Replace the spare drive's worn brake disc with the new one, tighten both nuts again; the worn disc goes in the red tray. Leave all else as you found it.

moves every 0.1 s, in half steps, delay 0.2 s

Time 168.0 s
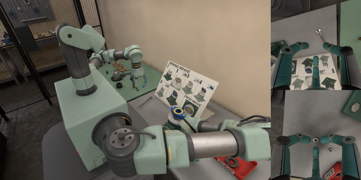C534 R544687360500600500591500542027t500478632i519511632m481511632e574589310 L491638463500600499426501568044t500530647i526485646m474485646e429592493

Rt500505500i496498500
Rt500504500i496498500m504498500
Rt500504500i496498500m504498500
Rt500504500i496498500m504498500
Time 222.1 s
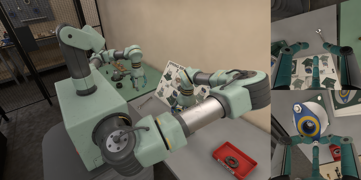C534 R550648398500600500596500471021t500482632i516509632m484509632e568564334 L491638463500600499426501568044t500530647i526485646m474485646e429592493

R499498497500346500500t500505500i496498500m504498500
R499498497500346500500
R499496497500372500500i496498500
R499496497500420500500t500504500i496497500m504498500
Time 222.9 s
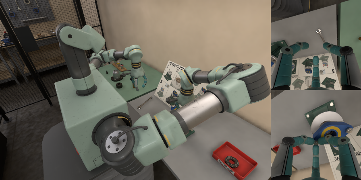C534 R550647398500600500539500592011t500487633i512507633m488507632e566560336 L491638463500600499426501568044t500530647i526485646m474485646e429592493

Rt500506498i493496496m504498496
R498498496t500504499m504498497
R499498495500528500500t500504498i493496496m505497497
R499498495502574501500t500504497m506497496
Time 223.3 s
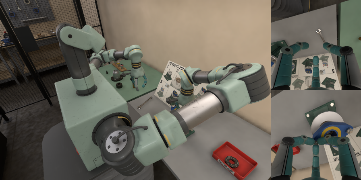C534 R550648398500600500538500593008t500488632i511507632m490506632e566560336 L491638463500600499426501568044t500530647i526485646m474485646e429592493

R499498495500620500500i493496495
R499498497500644500500
R499498497500652500500t500505497i492495494m507496495
R499498497501654498500t500506496i491494493m508496494
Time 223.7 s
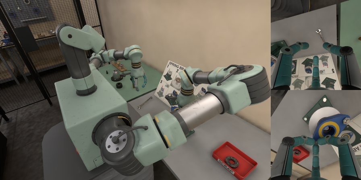C534 R550648398500600500573500568008t500488632i511507632m490506632e567561335 L491638463500600499426501568044t500530647i526485646m474485646e429592493

R499498497501654498500
R499498497500654500500
R500498496500654500500
R500498496500656500500
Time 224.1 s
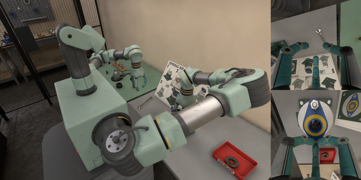C534 R550648398500600500597500476008t500488632i510507632m490505631e568564334 L491638463500600499426501568044t500530647i526485646m474485646e429592493

R500498496500656500500
R500498496500654500500
R500498496500654500500
R500500496501654498500
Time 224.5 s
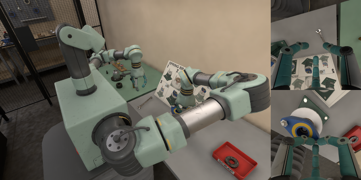C534 R550648398500600500552500414008t500488632i510507632m490505631e568566334 L491638463500600499426501568044t500530647i526485646m474485646e429592493

R500500496501656498500
R500500496500654500500e505522496
R500500496500654500500
R500500496500654500500
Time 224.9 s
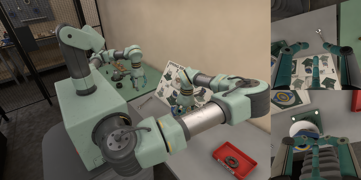C534 R550648398500600500466500406008t500488632i510506632m490505631e570570333 L491638463500600499426501568044t500530647i526485646m474485646e429592493

R500500496500656500500
R500500496500656500500
R500500496500654500500
R500500496500654500500
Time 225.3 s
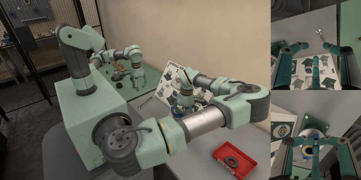C534 R550648398500600500406500467008t500488632i510507632m489505631e570574332 L491638463500600499426501568044t500530647i526485646m474485646e429592493

R500500496500654500500
R500500496502656501500
R500500496500602500500t500503498i496497497m505498497
R500500496500506500500t500499500i499500500m500499500
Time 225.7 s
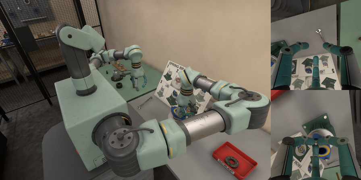C534 R550648398500600500415500553008t500488632i510507632m489506631e571580331 L491638463500600499426501568044t500530647i526485646m474485646e429592493

R500500496500416500500t500498500i501501500m499500500
R499500495500364500500t500496500i502501500m497501500
R499500495500348500500t500496500i504501500m497502500
R498498496500344500500t500496500i504501500m497503500
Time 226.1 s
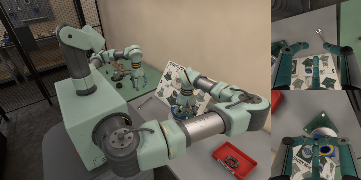C534 R550648398500600500412500547011t500487631i511509632m488506632e571580331 L491638463500600499426501568044t500530647i526485646m474485646e429592493

R497496498500346500500m498503500
R497496498500346500500
R499496497500346500500i501500500
R499498497500346500500t500499501
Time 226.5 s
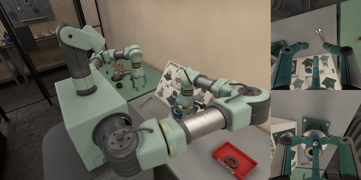C534 R550648398500600500408500461019t500483631i515510632m485509632e570575332 L491638463500600499426501568044t500530647i526485646m474485646e429592493

R501496498500346500500i501500500
R499498497500346500500t500499501m499500501
R499496497500344500500
R498498496502344501500
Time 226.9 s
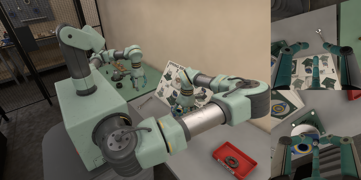C534 R550648398500600500462500408020t500482632i515510632m484509632e570571333 L491638463500600499426501568044t500530647i526485646m474485646e429592493

R498498496502346501500
R499498497502346501500
R499498497500346500500
R499496497501346498500
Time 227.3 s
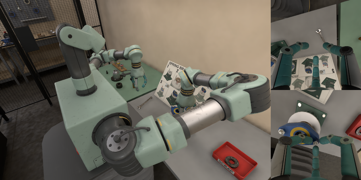C534 R550648398500600500548500412021t500482633i516510632m484509633e569567334 L491638463500600499426501568044t500530647i526485646m474485646e429592493

R499498497500346500500
R499498497500346500500
R499498497500346500500
R499496497500346500500
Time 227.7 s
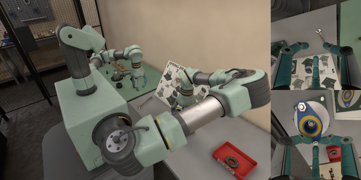C534 R550648398500600500600500493021t500482633i516510632m484509633e567563335 L491638463500600499426501568044t500530647i526485646m474485646e429592493

R499498495500346500500t500505500i496497500m505498500
R498498496500346500500
R499498497500372500500t500505500m505498500
R499498497500418500500t500504500m505497500
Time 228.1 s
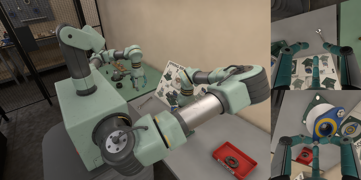C534 R550648398500600500576500565017t500484633i514509632m485508633e567561335 L491638463500600499426501568044t500530647i526485646m474485646e429592493

Rt500504500i501500500m504497500
Rt500500499i500499500m501499500
Rt500502498i496497498m503498497
Rt500504496i493496495m506497494
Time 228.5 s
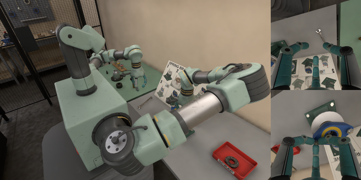C534 R550648398500600500538500592010t500488633i513508633m489506634e566560336 L491638463500600499426501568044t500530647i526485646m474485646e429592493

Ri492496495m507496494
R498496496
R498496496500502500500m506497496
R498496496500536500500
R498496496500584500500
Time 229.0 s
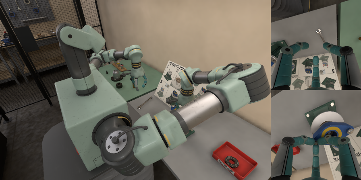C534 R550648398500600500538500592008t500488632i511507632m490506632e566560336 L491638463500600499426501568044t500530647i526485646m474485646e429592493

R498498496500626500500
R499498497503646499500t500505497i493496495m507496495
R499498497501652498500i492495495m508496495
R499498497500654500500t500506496i491495494m508495494
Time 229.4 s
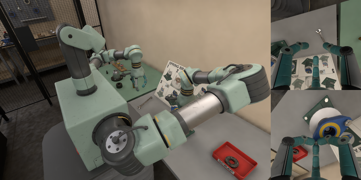C534 R550648398500600500569500573008t500488632i511507632m490506632e566560336 L491638463500600499426501568044t500530647i526485646m474485646e429592493

R499498497500656500500
R499498497502656501500
R499498497500654500500
R500498496500654500500
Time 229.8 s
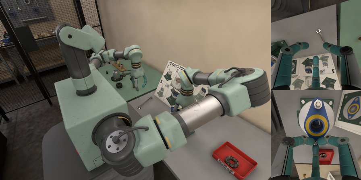C534 R550648398500600500598500482008t500488632i511507632m490505632e568564335 L491638463500600499426501568044t500530647i526485646m474485646e429592493

R500498496500654500500
R500498496500656500500
R500498496500656500500
R500498496500654500500
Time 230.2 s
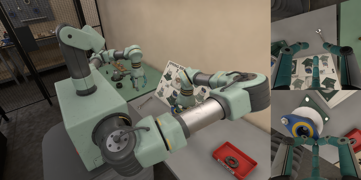C534 R550648398500600500548500412008t500488632i511506632m490505632e569567333 L491638463500600499426501568044t500530647i526485646m474485646e429592493

R500498496500654500500
R500498496500654500500
R500498496500656500500i493494494m509497494
R500498496500654500500
